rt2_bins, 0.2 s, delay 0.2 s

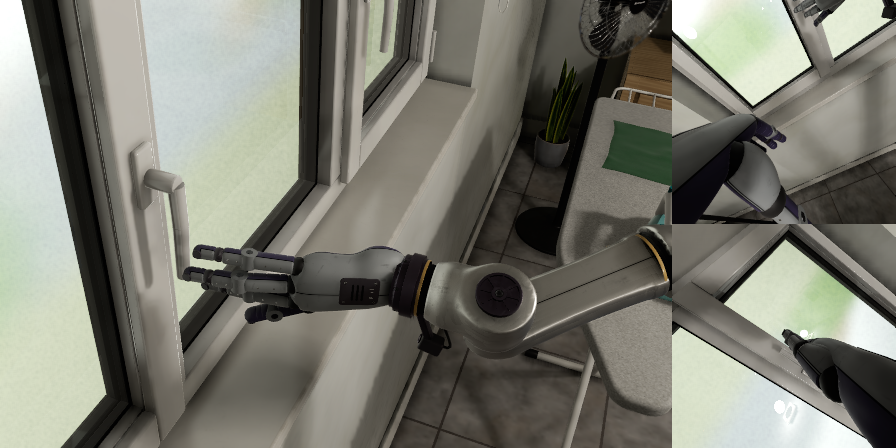R 700 -152 1290, 73 -68 -3, 68 73 5, 27, tips 62 114 82, 32 146 119, 6 170 111, -22 161 106. L 394 212 1186, 0 0 -100, -100 0 0, 106, tips 17 12 136, 28 -115 137, 5 -116 138, -18 -116 134. Camera 509 476 1806, 16 -79 -60, -97 -23 4

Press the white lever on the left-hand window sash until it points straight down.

0 126 128 129 128 128 128 177 128 128 128 128 129 126 128 128 128 128 128 128 128 128 128 128 128 128 0 128 128 128 128 128 128 128 128 128 128 128 128
